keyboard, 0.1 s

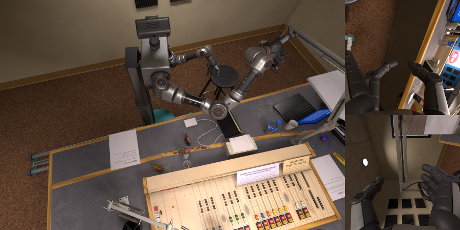R 640 650 756, 92 2 38, 1 100 -7, 83, tips 0 -51 145, 23 50 146, 0 50 146, -23 50 146. L 406 1219 1024, 45 67 -59, 40 -74 -54, 21, tips 0 20 145, 23 -103 129, 0 -18 146, -23 -103 129. Base. Camera 2248, 0 90 45, 100 0 0

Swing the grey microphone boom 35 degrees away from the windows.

R> d5 w2 i1
